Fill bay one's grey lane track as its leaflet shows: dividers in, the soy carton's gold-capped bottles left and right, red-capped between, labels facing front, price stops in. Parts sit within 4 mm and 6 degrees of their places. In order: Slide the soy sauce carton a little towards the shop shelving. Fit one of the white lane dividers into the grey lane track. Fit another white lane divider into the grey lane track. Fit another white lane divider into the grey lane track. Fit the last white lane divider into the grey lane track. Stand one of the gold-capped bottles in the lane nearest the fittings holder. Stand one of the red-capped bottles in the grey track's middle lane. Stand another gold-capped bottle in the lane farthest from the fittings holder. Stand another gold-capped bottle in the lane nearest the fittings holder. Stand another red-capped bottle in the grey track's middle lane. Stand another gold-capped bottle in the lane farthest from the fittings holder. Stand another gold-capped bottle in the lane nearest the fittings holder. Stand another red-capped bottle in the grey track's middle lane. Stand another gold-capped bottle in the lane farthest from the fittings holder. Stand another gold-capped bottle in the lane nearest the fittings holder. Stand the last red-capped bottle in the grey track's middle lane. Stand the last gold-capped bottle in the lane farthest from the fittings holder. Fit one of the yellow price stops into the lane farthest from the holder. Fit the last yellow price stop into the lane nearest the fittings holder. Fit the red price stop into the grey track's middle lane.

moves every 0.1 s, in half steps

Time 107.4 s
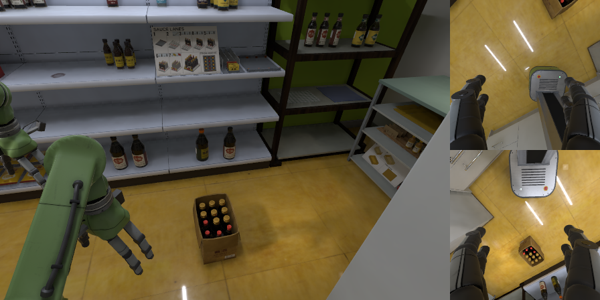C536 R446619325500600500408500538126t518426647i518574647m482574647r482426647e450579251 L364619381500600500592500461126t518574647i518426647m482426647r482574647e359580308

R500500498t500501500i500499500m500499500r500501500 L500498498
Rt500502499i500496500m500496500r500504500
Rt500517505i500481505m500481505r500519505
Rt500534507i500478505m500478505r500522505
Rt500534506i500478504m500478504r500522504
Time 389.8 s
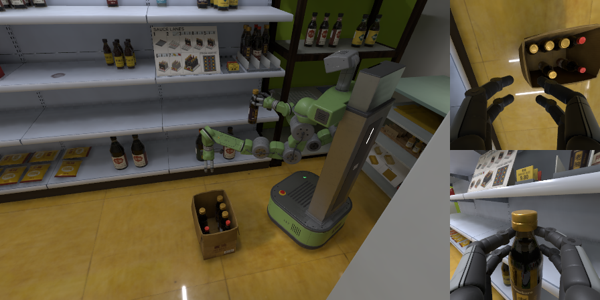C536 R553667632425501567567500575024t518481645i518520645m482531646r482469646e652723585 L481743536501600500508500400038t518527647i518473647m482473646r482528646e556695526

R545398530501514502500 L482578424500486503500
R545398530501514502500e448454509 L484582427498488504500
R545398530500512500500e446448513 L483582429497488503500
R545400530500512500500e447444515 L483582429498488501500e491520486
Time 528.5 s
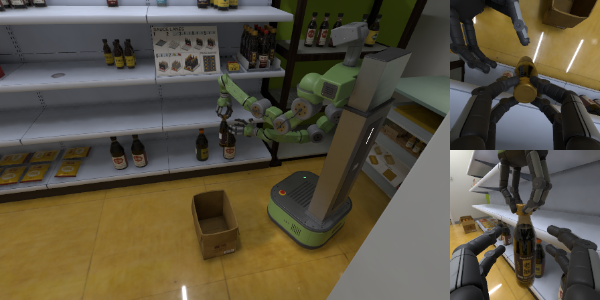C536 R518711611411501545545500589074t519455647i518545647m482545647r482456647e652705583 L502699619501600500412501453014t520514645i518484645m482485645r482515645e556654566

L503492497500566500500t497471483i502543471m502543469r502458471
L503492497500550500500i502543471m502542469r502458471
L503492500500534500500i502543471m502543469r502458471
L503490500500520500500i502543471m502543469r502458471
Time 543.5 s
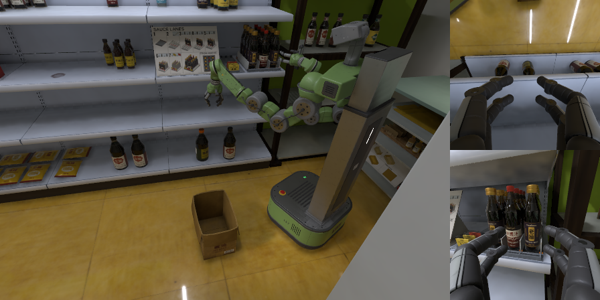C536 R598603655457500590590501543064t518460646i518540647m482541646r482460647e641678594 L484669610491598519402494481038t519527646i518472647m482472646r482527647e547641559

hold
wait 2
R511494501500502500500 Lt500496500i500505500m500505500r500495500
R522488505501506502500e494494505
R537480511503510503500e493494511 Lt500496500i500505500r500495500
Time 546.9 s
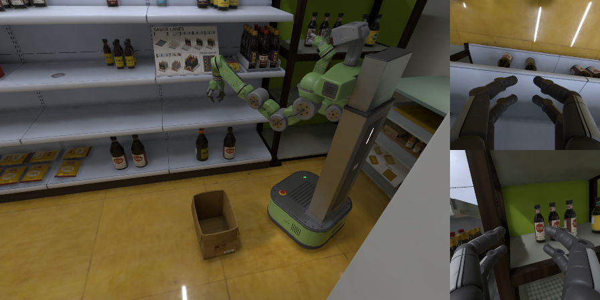C536 R646577675498483599599511503064t518460646i518540647m482541646r482460647e643664616 L487664615493597522406501467025t519521647i518479646m482479647r482521646e548636560

L528462534511470488500
L525464534511470488500
L525464534511470488500e503480510
L525464534511470485500e503484513
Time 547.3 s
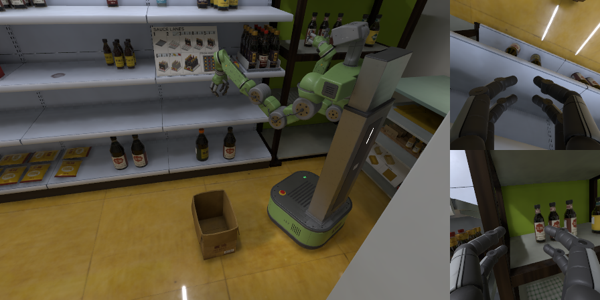C536 R646577675498483599599511503064t518460646i518540647m482541646r482460647e643664616 L493656624496595529418513445025t519521647i518479646m482479647r482521646e550630562

L525462534511468485500e503486513
L525462534511468488500e505488512
L525464534511470488500e506490513
L527464535511470488500e504490515
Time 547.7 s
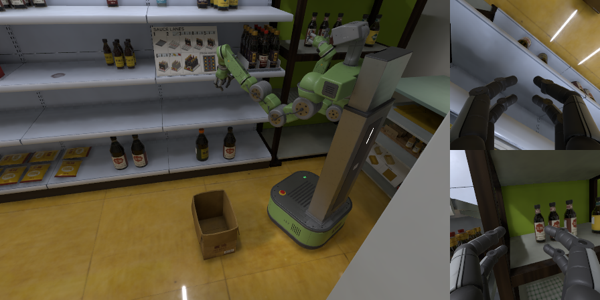C536 R646577675498483599599511503064t518460646i518540647m482541646r482460647e644664616 L498648631497593536434526429025t519521647i518479646m482479647r482521646e551627564

L525466534511470488500e504492515
L525464531511470488500
L525464531511470488500
L525464534511470488500
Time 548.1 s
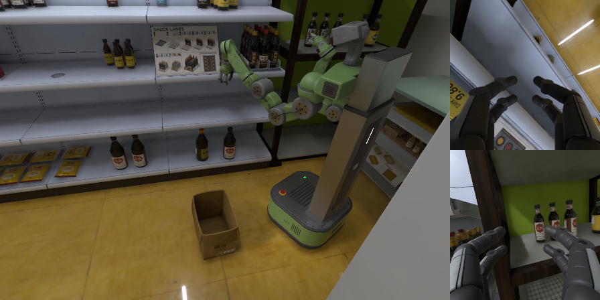C536 R646577675498483599599511503064t518460646i518540647m482541646r482460647e644664616 L503641639496591542455536419025t519521647i518479646m482479647r482521646e553624567

L525464534511470488500e510488515
L525462534511470488500e508494516
L527464532511468488500e510494518
L528464534511468488500
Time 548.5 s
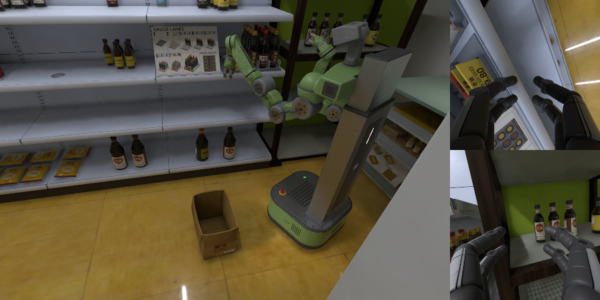C536 R646577675498483599599511503064t518460646i518540647m482541646r482460647e643664616 L508633647494587548478546414025t519521647i518479646m482479647r482521646e556622570

L527464532511470488500
L525464534511470488500
L525464534511470488500
L527464532511470488500e512488518
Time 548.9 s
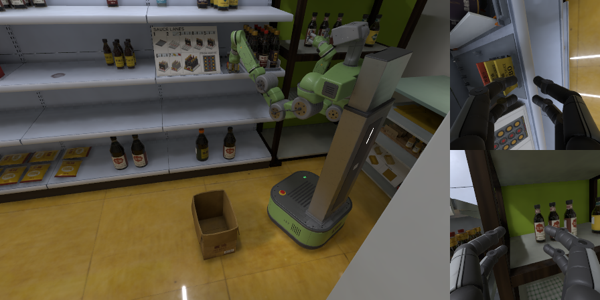C536 R646577675498483599599511503064t518460646i518540647m482541646r482460647e643664616 L513627653491585552499552415025t519521647i518479646m482479647r482521646e559618573

L527464532511470488500e511496522
L522472526510476490500
L514480517508484494500
L506490508503492497500
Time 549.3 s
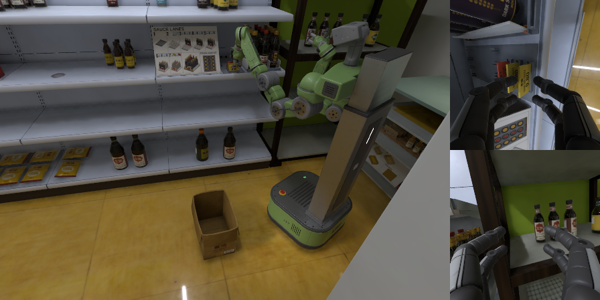C536 R646577675498483599599511503064t518460646i518540647m482541646r482460647e643664616 L517621660487582556519557420025t519521647i518479646m482479647r482521646e562617576

L503494500
hold
hold
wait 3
L500500497
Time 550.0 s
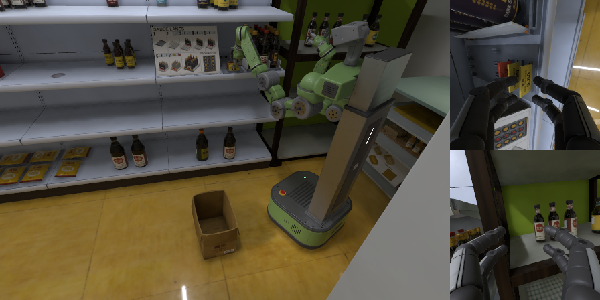C536 R646577675498483599599511503064t518460646i518540647m482541646r482460647e643664616 L517620660487582556519557420025t519521647i518479646m482479647r482521646e562616576

hold
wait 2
Lt500490500i500494500m500495500r500490500
hold
hold
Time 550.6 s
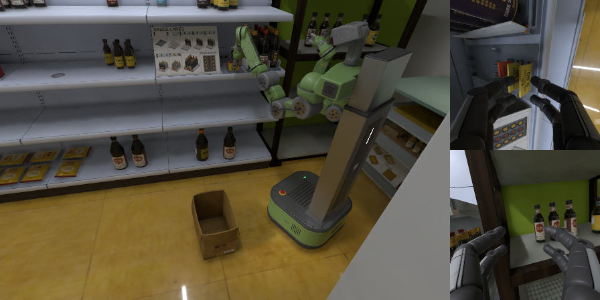C536 R646577675498483599599511503064t518460646i518540647m482541646r482460647e643664616 L517621660487582556519557420022t519514647i518476646m482476647r482515647e562617576

hold
hold
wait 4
L501502504
L499508511
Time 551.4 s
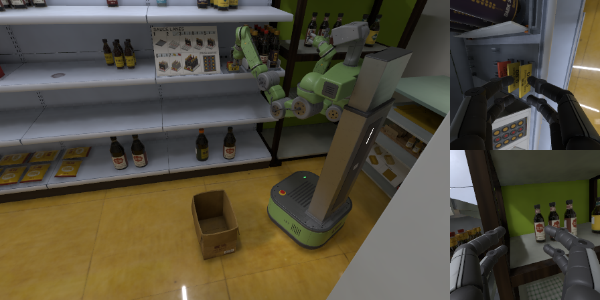C536 R646577675498483599599511504064t518460646i518540647m482541646r482460647e643664616 L517621660487582556519557420021t519511647i518474646m482474647r482511646e562617576

L497516515501498502500
L497524515
L500530510
L501530502
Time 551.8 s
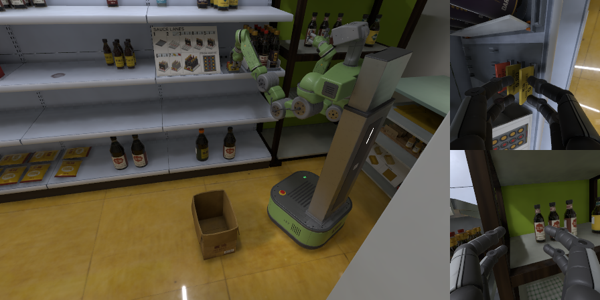C536 R646577675498483599599511503064t518460646i518540647m482541646r482460647e643664616 L516626663486582556519557420021t519511647i518473646m482474647r482511646e562620578

L502526499
L500518497
L500508497
hold
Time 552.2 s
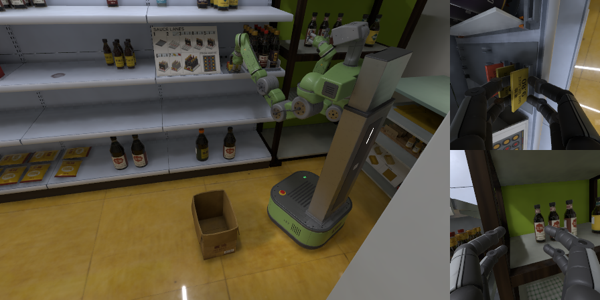C536 R646577675498483599599511503064t518460646i518540647m482541646r482460647e643664616 L516630663486582556519558421021t519511647i518473646m482474647r482511646e562624577

hold
Lt500485493i500504501m500505500r500492497
hold
Lt500486493i500505501m500505500r500492497
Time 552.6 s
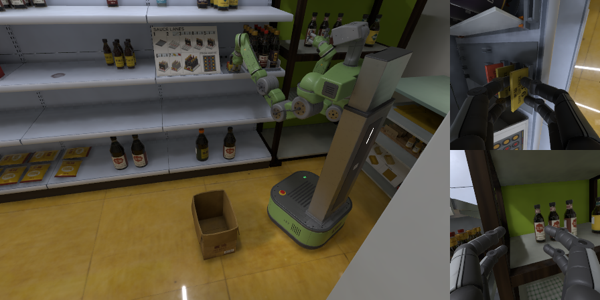C536 R646577675498483599599511503064t518460646i518540647m482541646r482460647e643664616 L516630663486582556519558420005t519498641i518476647m482478647r482505644e562624577

Lt500492496i500505500m500503500r500492497
Lt500493495m500503499r500493496
Lt499491495i500504499m500505499
Lt499491494i500505498m500507498r500497497
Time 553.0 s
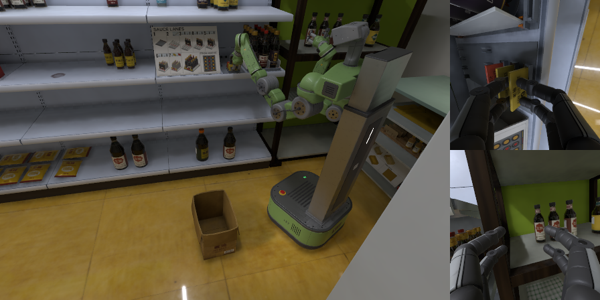C536 R646577675498483599599511504064t518460646i518540647m482541646r482460647e643664616 L516630663486582556519557420000t518493638i518478648m482478647r482498640e562624577

Lt499491495i500506498r500497497
Lt499492496i500507498m500508498
Li500508498r500498498
hold
hold
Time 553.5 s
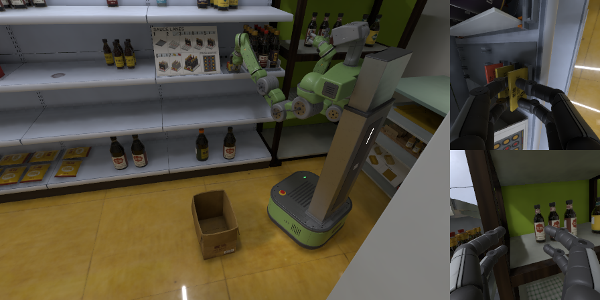C536 R646577675498483599599511504064t518460646i518540647m482541646r482460647e643664616 L516630663486582556519557420000t518492638i518478648m482478647r482495637e562624577

L501500502t501501500i500504499m500504499r500498498
Li500506498m500506498
Li500507498m500507498r500498498
Li500508498m500508498r500498498
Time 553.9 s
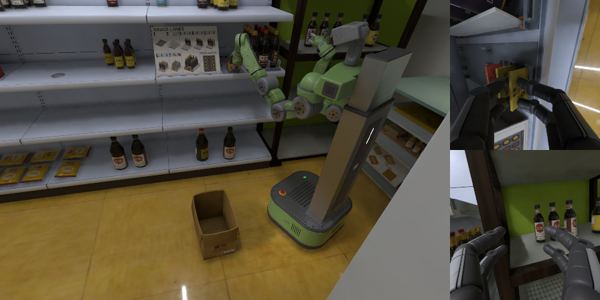C536 R646577675498483599599511503064t518460646i518540647m482541646r482460647e643664616 L516630663486582556519557420000t519494639i518478647m482478647r482495636e562624577

Lt500500499i500508498r500497497
Lm500508498r500496497
hold
Li500501499m500502499r500496496
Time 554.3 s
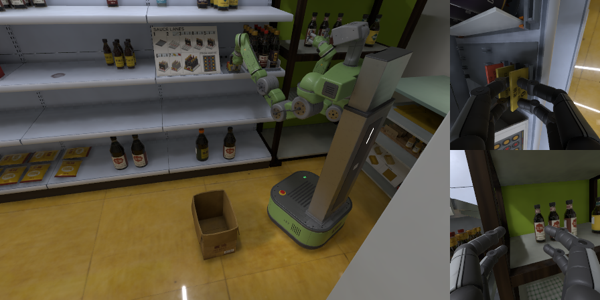C536 R646577675498483599599511503064t518460646i518540647m482541646r482460647e644664616 L516630663486582556519558421000t519494638i518479647m482479647r482495636e562624577

Li500502498r500495496
Lt500500499m500504498
Li500504498m500506498r500497498
Li500506499m500508498
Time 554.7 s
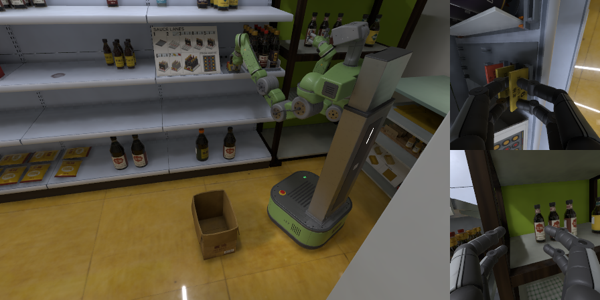C536 R646577675498483599599511503064t518460646i518540647m482541646r482460647e644664616 L516630663486582556519557420000t519494637i518479646m482478647r482493634e562624578

Lt500496499i500506499r500496497
Lr500494496
Lt500495499i500506499m500508498
Li500507498
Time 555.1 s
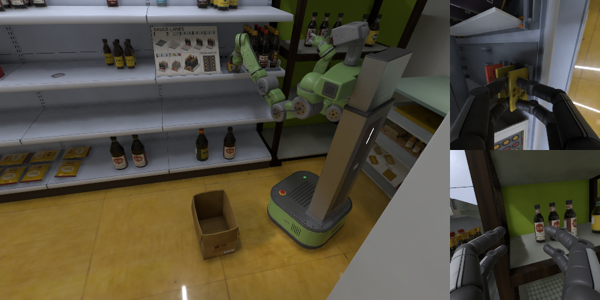C536 R646577675498483599599511504064t518460646i518540647m482541646r482460647e643664616 L516630663486582556519557420000t519493638i518478647m482478647r482492633e562624577

Li500508498r500495497
Lm500508498
hold
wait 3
L502492499
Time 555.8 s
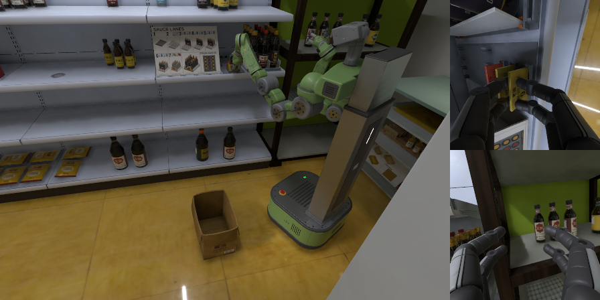C536 R646577675498483599599511504064t518460646i518540647m482541646r482460647e643664616 L516630663486582556519557420000t519493638i518478648m482478647r482491632e562624577

L502486499
L502478499
L502472499
L502474499
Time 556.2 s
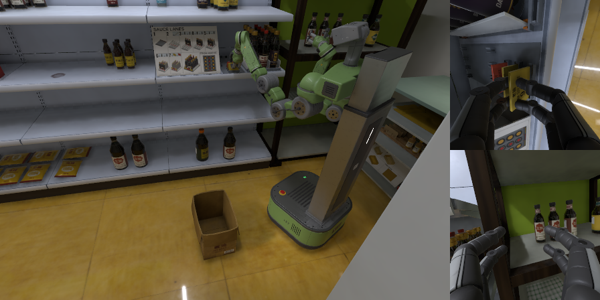C536 R646577675498483599599511503064t518460646i518540647m482541646r482460647e644664616 L516626663486582556519557420000t519493638i518478648m482478647r482491632e562620578

L502482499i500504499m500504499r500501501
L502490499i500505498m500505498
Lm500506498r500501502
Li500507498m500507498
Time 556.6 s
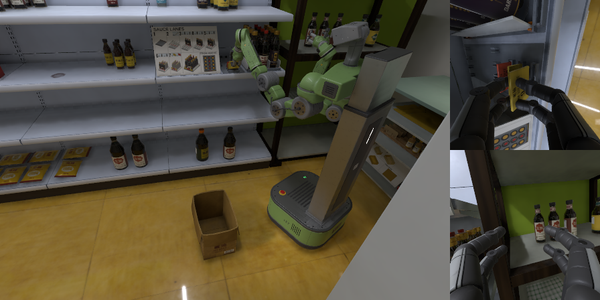C536 R646577675498483599599511503064t518460646i518540647m482541646r482460647e644664616 L516624663486582556519557420000t519492638i518478647m482478647r482492633e562618578

Li500508498m500508498
Lr500498500
hold
hold
L510496490501502502500
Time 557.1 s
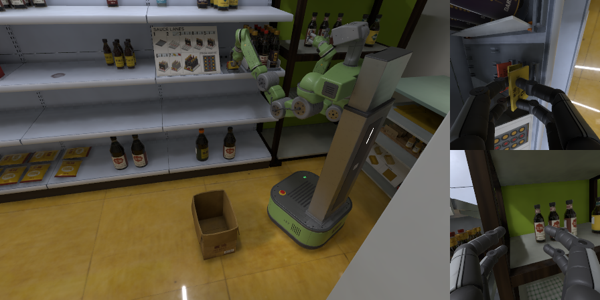C536 R646577675498483599599511503064t518460646i518540647m482541646r482460647e643664616 L516624663486582556519558420000t519492638i518478647m482479648r482493634e562618578

L522494482501504504500
L545494476501506507500
L568492475499506508500
L589494489499504506500
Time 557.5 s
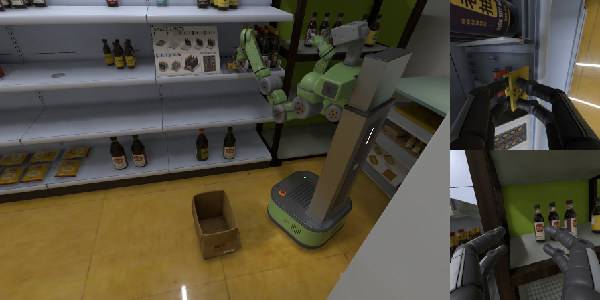C536 R646577675498483599599511503064t518460646i518540647m482541646r482460647e643664616 L525623659484581557514559420000t519492638i518478647m482479648r482493634e567623575

L606496509
Re502502499 L612500522e555514517
L611500525
L611500525
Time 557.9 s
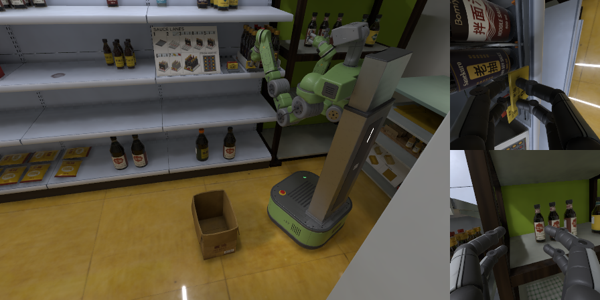C536 R646577675499483599599511503064t518460646i518540647m482541646r482460647e644664616 L548623663484580557512559420000t519492638i518478647m482479648r482493634e579627577

L611498525
L611498525
L610500526
L608500524500502500500
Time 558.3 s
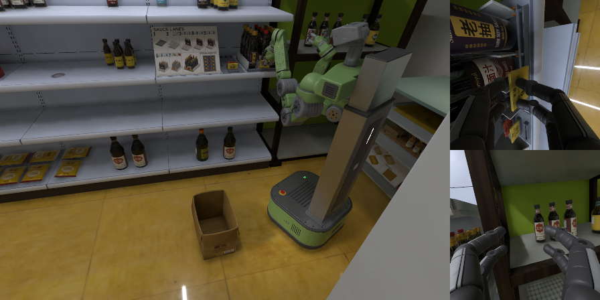C536 R646577675499483599599511503064t518460646i518540647m482541646r482460647e644664616 L568623668484581557512559420000t519492638i518478647m482479648r482493634e592627580

Re495502507 L601500525e529496507
L580502530498502504500e544498526
L554506533498500507500
L525506531499500508500
